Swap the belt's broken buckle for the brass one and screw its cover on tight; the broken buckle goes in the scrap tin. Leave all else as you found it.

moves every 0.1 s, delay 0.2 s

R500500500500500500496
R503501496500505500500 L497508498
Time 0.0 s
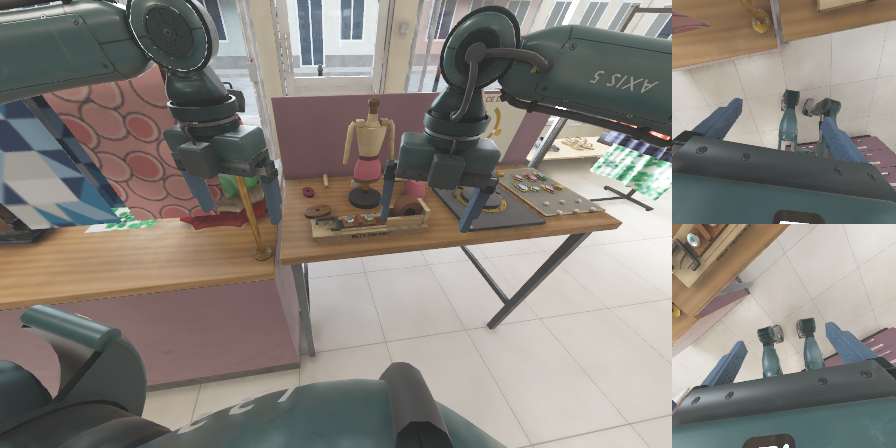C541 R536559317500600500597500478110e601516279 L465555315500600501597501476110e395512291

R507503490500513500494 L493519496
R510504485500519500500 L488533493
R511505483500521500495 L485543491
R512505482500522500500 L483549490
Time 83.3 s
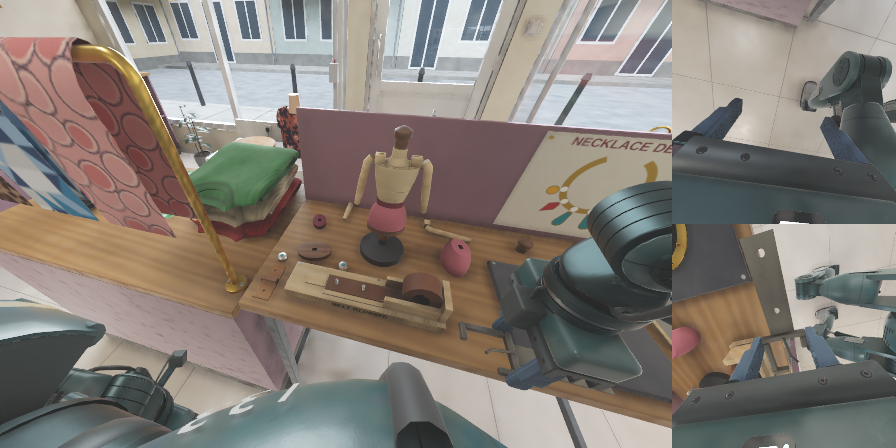C541 R560582277500600500477500403057e624506245 L427656265500600500597500476110e374546265

B498469500
B498468500
B498467500
B497465500
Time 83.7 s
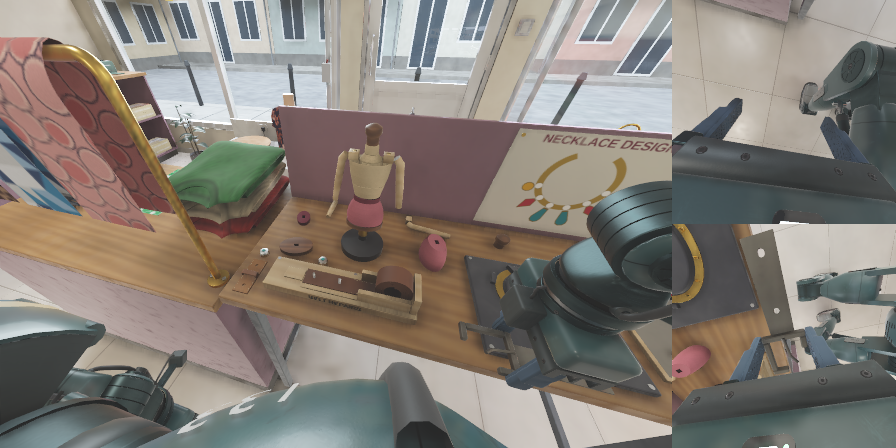C541 R560582277500600500477500403057e624506245 L426656265500600500597500476110e374546265

B497464500
B498463500
R501500500 B498463500
B498462501
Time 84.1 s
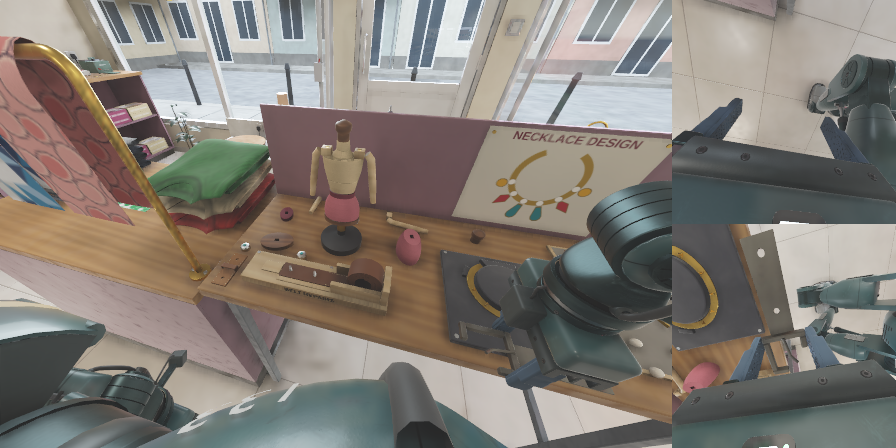C541 R560582277500600500477500403057e626506245 L427656265500600500597500476110e376546264

B497461501
B497461500
B497460500
B498460500
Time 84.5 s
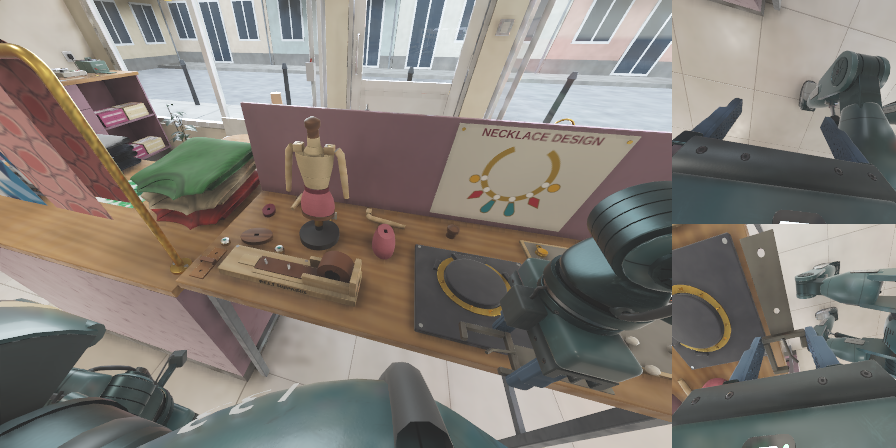C541 R560582277500600500477500403057e623506245 L427656265500600500597500476110e373546265

B498458500
B498458500
B497458500
B497459500
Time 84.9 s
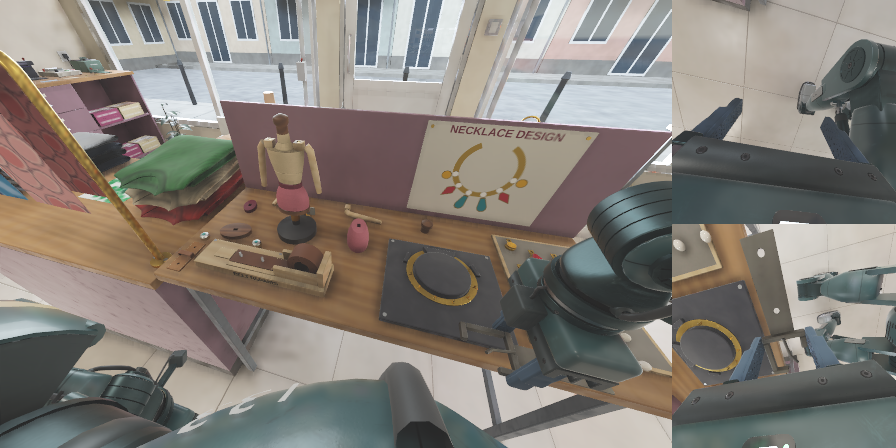C541 R560582277500600500477500403057e623506245 L427656265500600500597500476110e373546265

B497458500
B497458500
B497458500
B498458500
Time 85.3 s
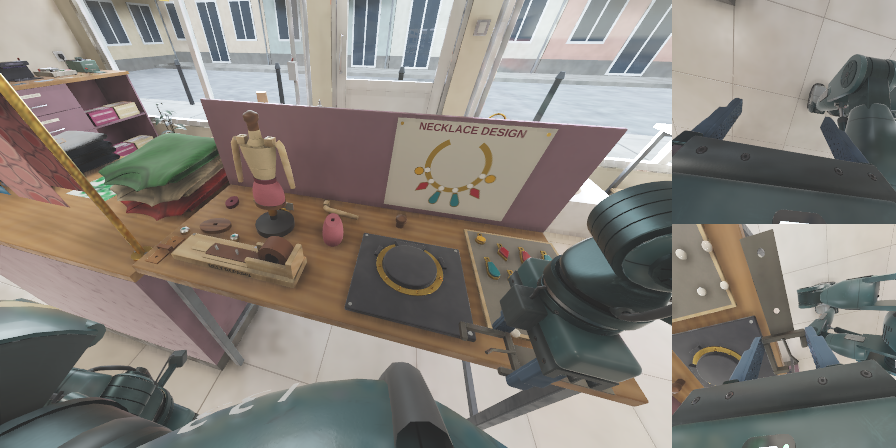C541 R560582277500600500477500403057e623506245 L427656265500600500597500476110e373546265

B498458500
B497458500
B497458500
B497459500
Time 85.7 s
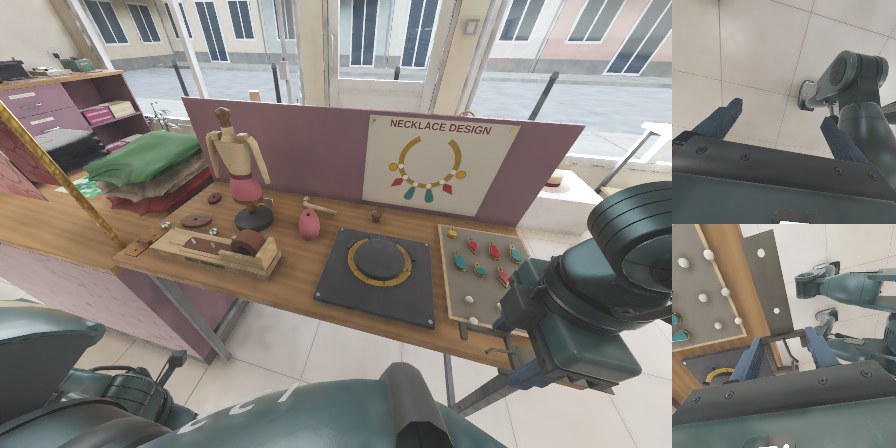C541 R560582277500600500477500403057e623506245 L427656265500600500597500476110e373546265

B498459500
B498459500
B498460500
B497461500
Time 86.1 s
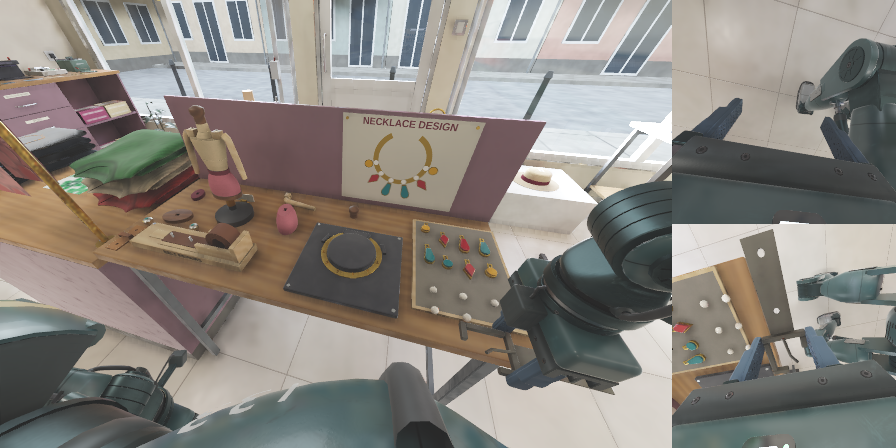C541 R560582277500600500477500403057e623506245 L426656265500600500597500476110e373546265

B497462500
B498463500
B498463500
B498463500
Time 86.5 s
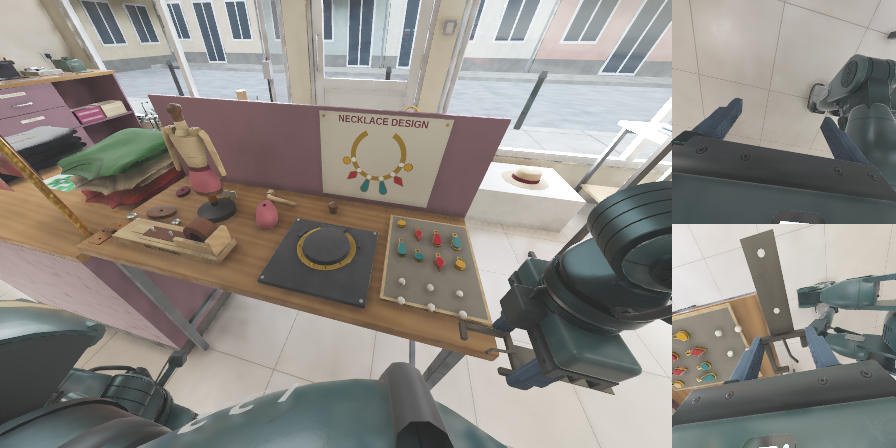C541 R560582277500600500477500403057e624506245 L426656265500600500597500476110e373546265

B497464501
B498466501
B498468500
B498468500
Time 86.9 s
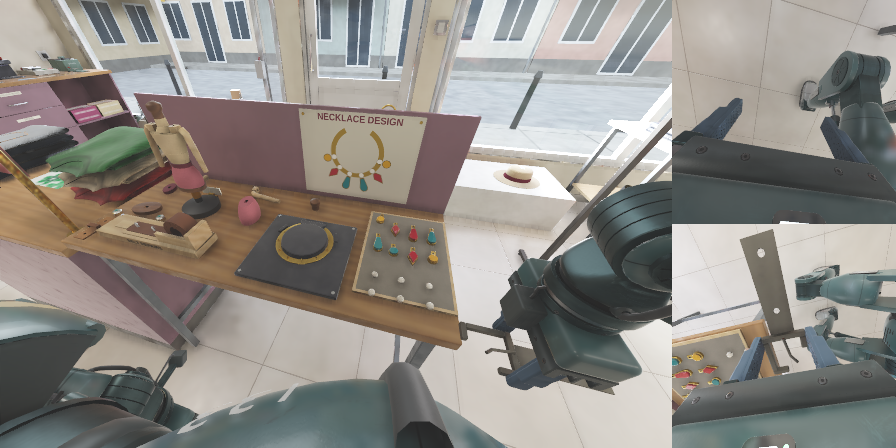C541 R560582277500600500477500403057e625506245 L426656265500600500597500476110e375546264

B498469500
B498470500
B498472500
B498473500
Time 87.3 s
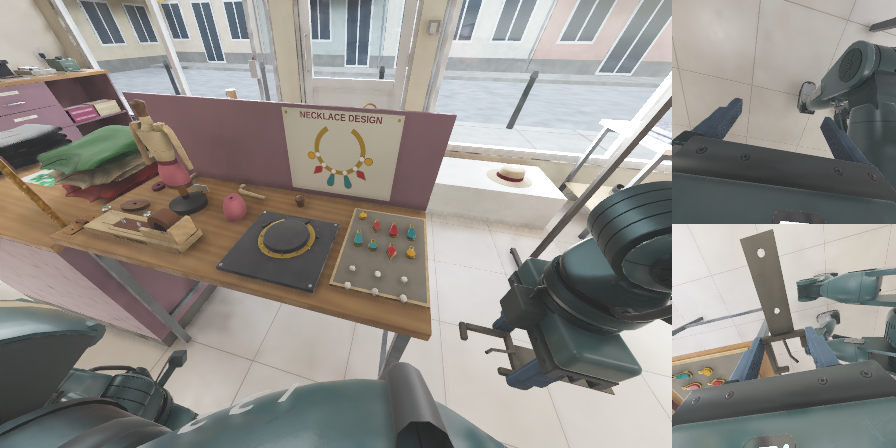C541 R560582277500600500477500403057e625506245 L426656265500600500597500476110e375546264

B498474500
B499476500
B499477500
B499479500
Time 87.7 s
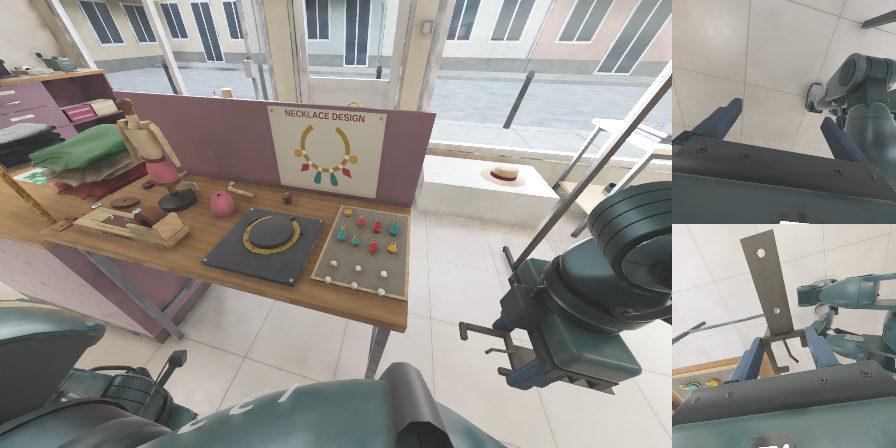C541 R560582277500600500477500403057e625506245 L426656265500600500597500476110e375546264

B499481500
B499482500
B499483500
B499485500
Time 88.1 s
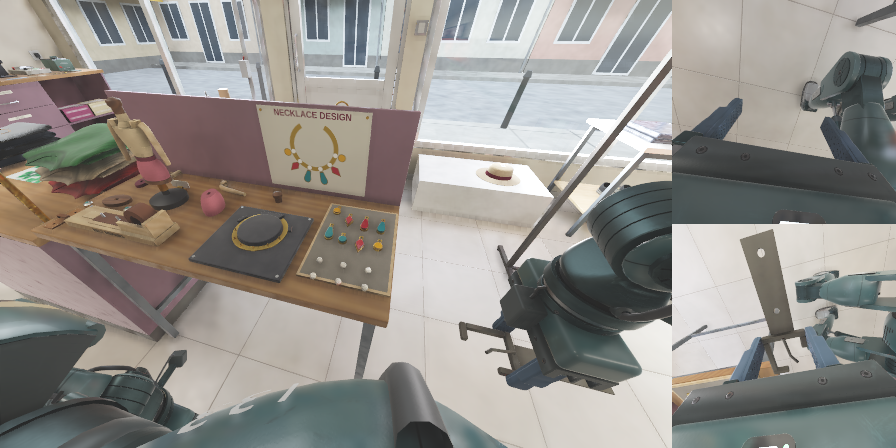C541 R560582277500600500477500403057e625506245 L427656265500600500597500476110e374546265

B499487500
B499489500
B499490500
B499492500
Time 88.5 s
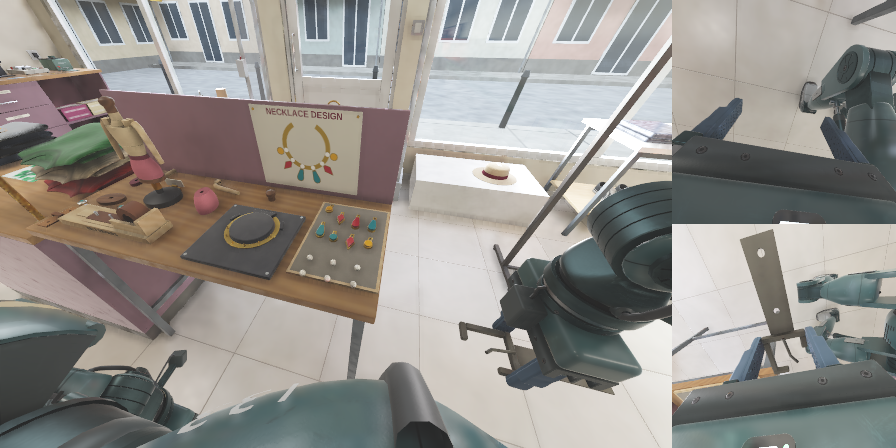C541 R560582277500600500477500403057e625506245 L426656265500600500597500476110e375546264

B500493500
B500495500
hold
B500499500
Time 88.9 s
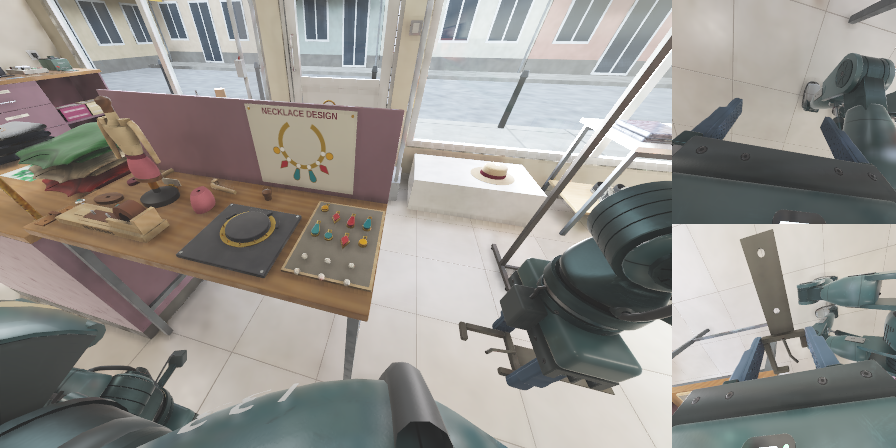C541 R560582277500600500477500403057e626506245 L427656265500600500597500476110e375546264

B500499502
B500497505
B499494509
B499491513
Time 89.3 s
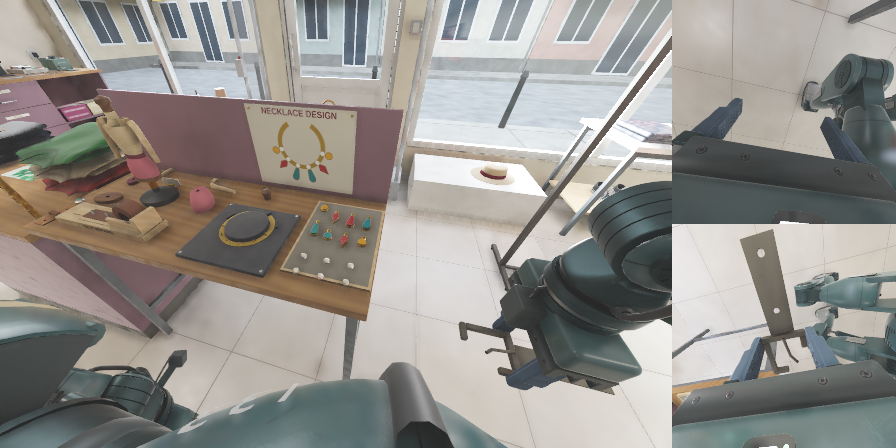C541 R560582277500600500477500403057e625506245 L427656265500600500597500476110e375546265

B500489518
B500486522
B500484525
B500482528
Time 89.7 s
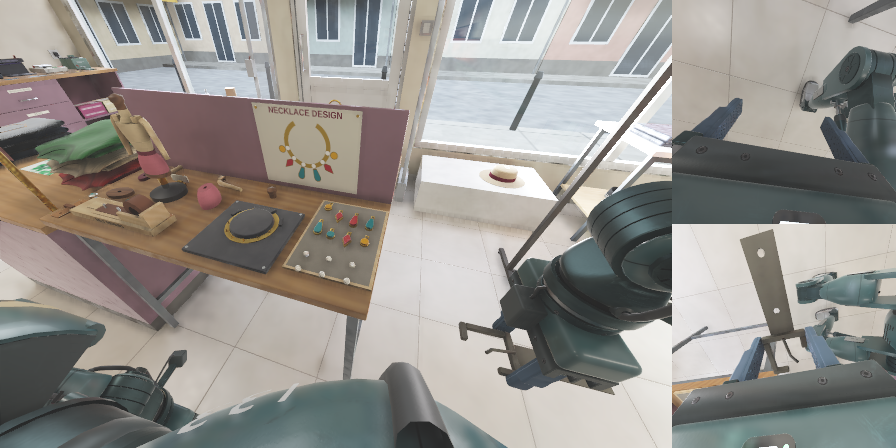C541 R560582277500600500477500403057e625506244 L427656265500600500597500476110e375546266

B500480532
B500477536
B499475540
B500473543
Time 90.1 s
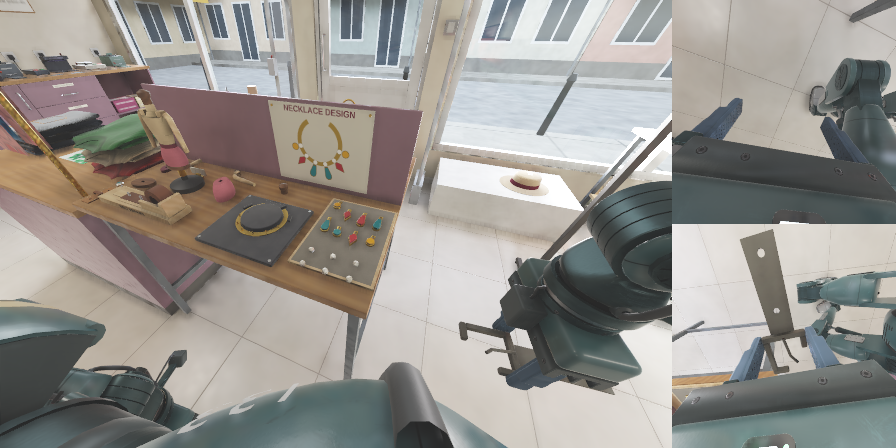C541 R560582277500600500477500403057e625506243 L427656265500600500597500476110e375546266

B500472546
B500469549
B500468551
B500466554
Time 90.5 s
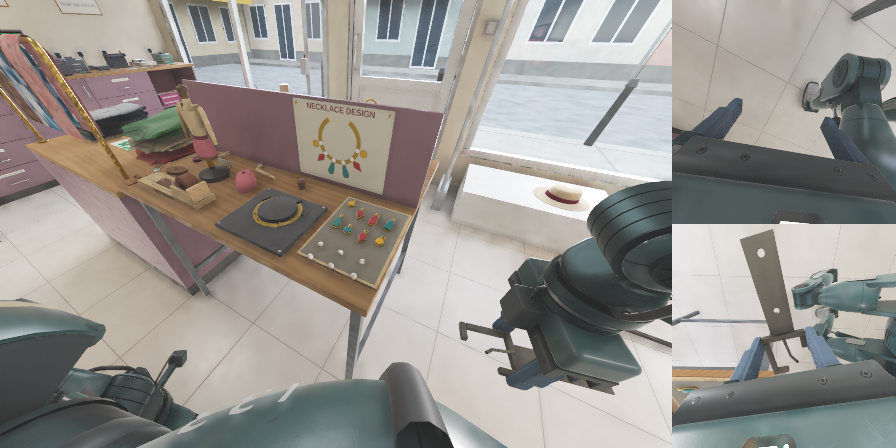C541 R560582277500600500477500403057e624506243 L427656265500600500597500476110e375546267

B500465556
B501464558
B501463559
B501462561
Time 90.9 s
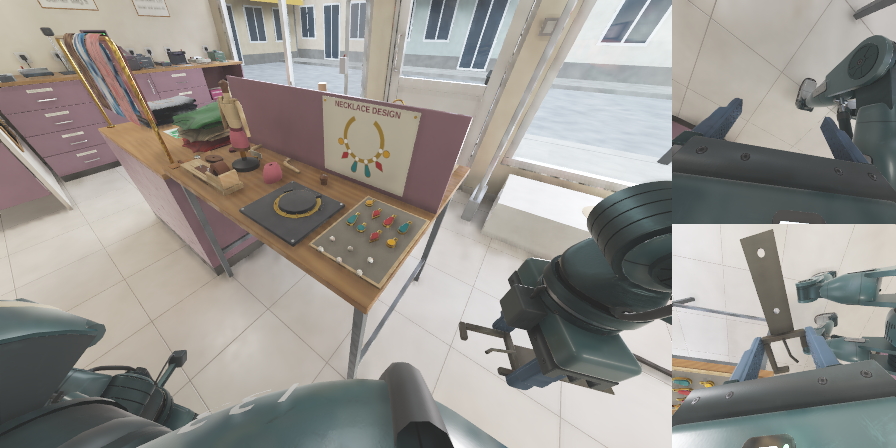C541 R560582277500600500477500403057e626506245 L427656265500600500597500476110e375546264

B500461563
B500459565
B501459565
B501459566
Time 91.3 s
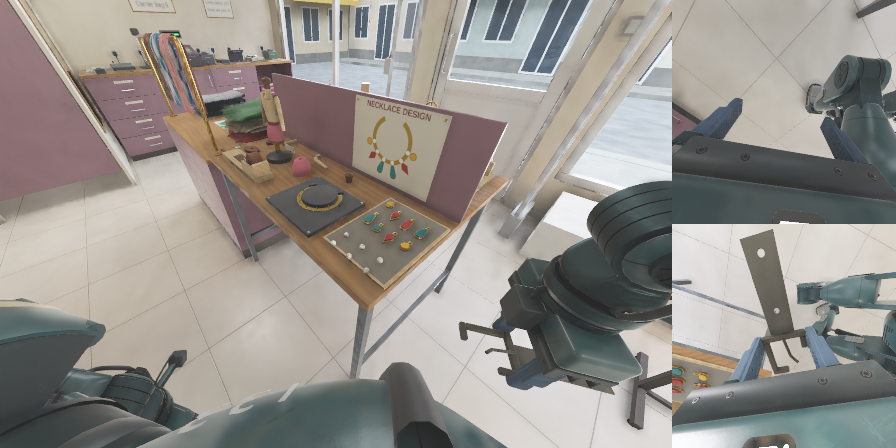C541 R560582277500600500477500403057e624506243 L427656265500600500597500476110e374546268

B501459566
B501459565
B501459566
B501459565
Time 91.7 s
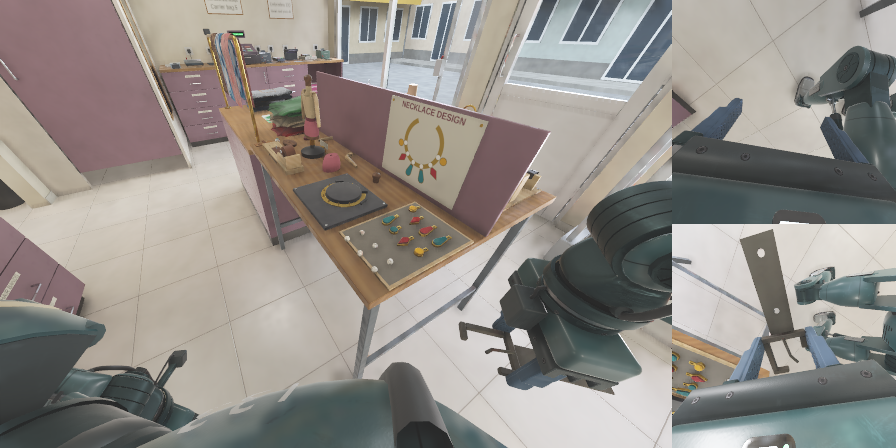C541 R560582277500600500477500403057e625506245 L426656265500600500597500476110e375546264

B500459565
B500460565
B501461563
B501461562
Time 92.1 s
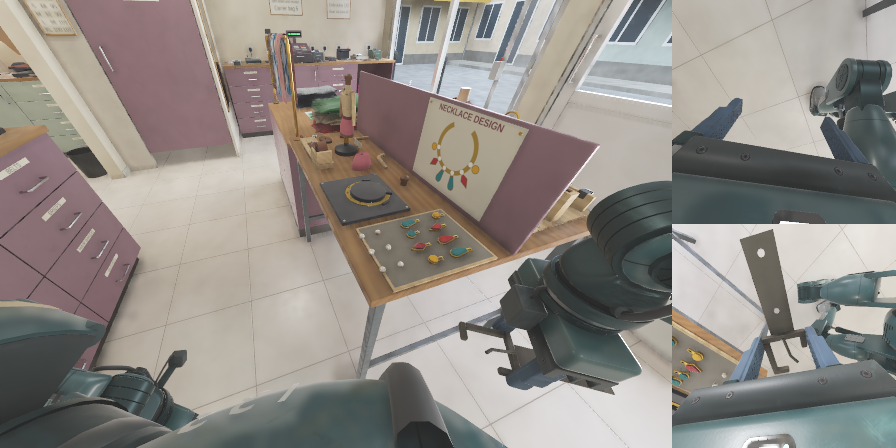C541 R560582277500600500477500403057e624506243 L426656265500600500597500476110e374546268

B501463559
B500464558
B500465556
B500466554
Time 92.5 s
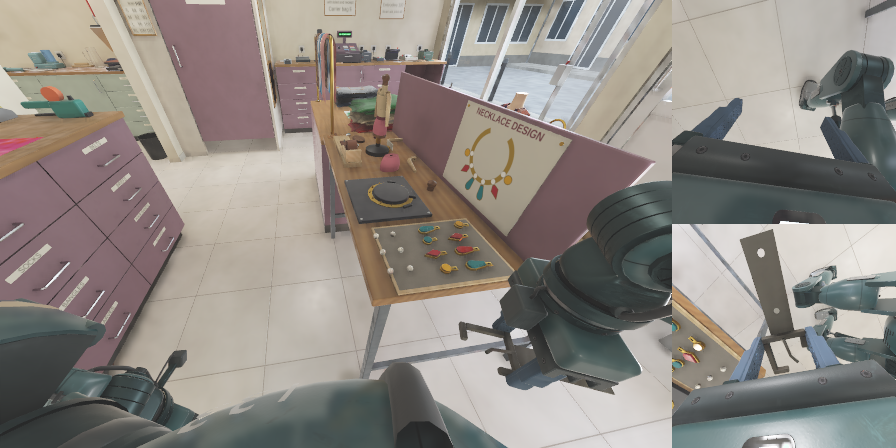C541 R560582277500600500477500403057e625506245 L426656265500600500597500476110e375546264

B500468551
B500470548
B500472545
B500474542
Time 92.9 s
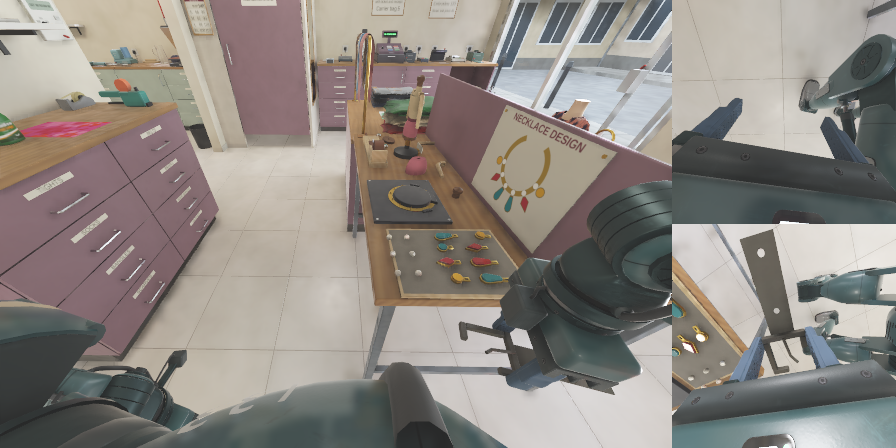C541 R560582277500600500477500403057e625506245 L426656265500600500597500476110e375546264

B500476539
B500478535
B500480532
B500482529
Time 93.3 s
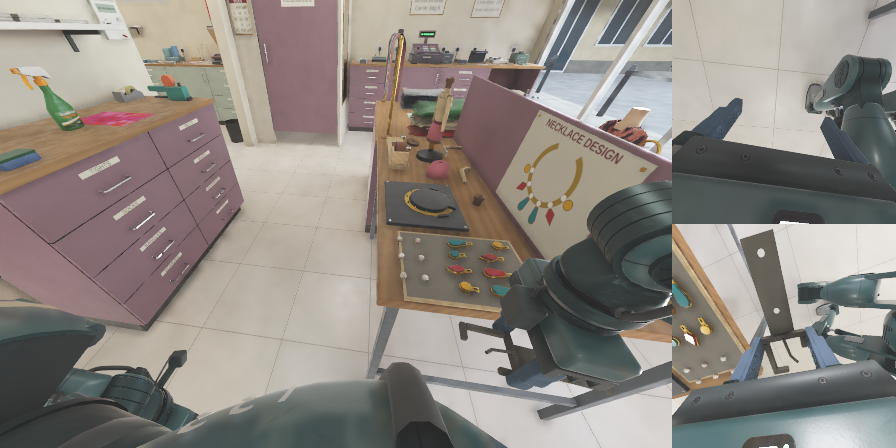C541 R560582277500600500477500403057e625506244 L426656265500600500597500476110e375546266

B499484525
B499487521
B500490517
B500492512
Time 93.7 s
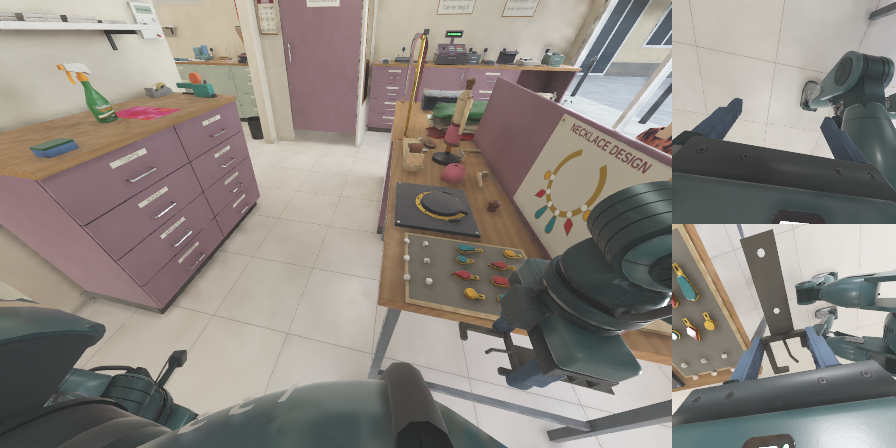C541 R560582277500600500477500403057e625506244 L426656265500600500597500476110e375546266

B500494508
B500497505
hold
B500499500
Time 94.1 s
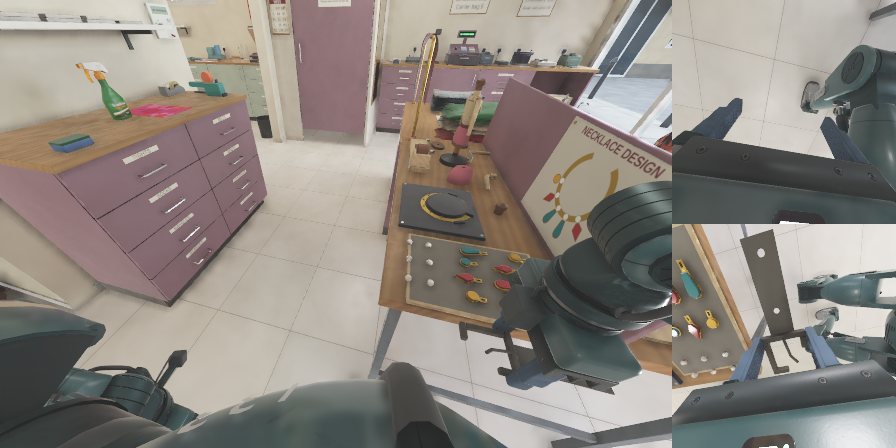C541 R560582277500600500477500403057e625506245 L426656265500600500597500476110e375546265

B500496499
B500493500
B500491500
B500490500
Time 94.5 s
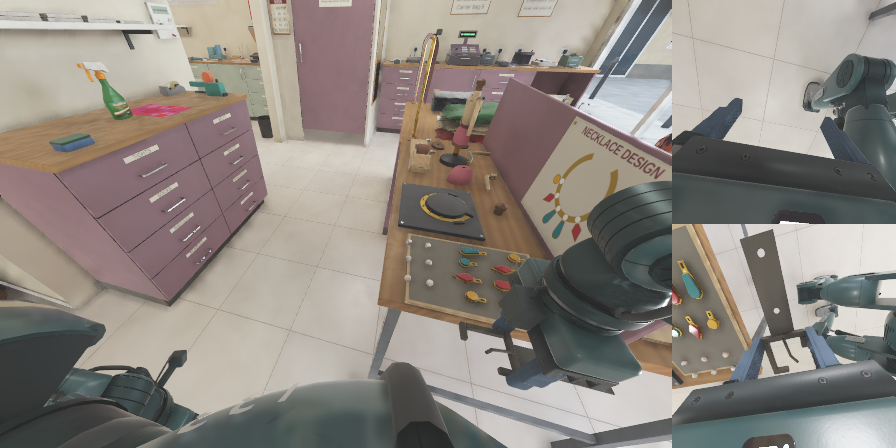C541 R560582277500600500477500403057e625506245 L427656265500600500597500476110e375546264

B500488500
B500486500
B500484500
B500482500
